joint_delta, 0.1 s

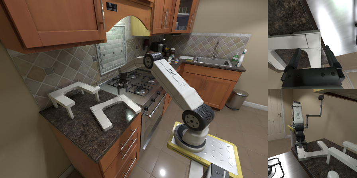R joints 22 53 67 5 60 -5, 655 -199 75, 2 8 -100, -33 -94 -8, 68. Camera 158 404 557, 46 -73 -50, -84 -54 0

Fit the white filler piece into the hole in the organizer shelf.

R500466489498545505500
